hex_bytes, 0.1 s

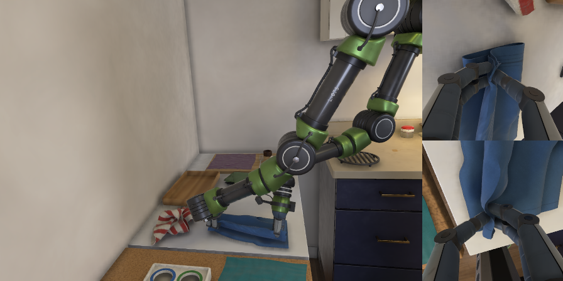R 179 601 896, -7 98 19, 33 -16 93, 0, tips 0 -11 144, 12 2 146, -12 3 145. L -29 612 1012, 7 85 52, 40 -50 77, 0, tips 0 7 146, 12 -10 147, -12 -9 146. Base. Camera 644, -2 27 96, 100 9 0

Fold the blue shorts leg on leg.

8007F1816800800800FFF8008008008008008008008008007F87F98067DA80480CFFF800800800800800800800800800800800800
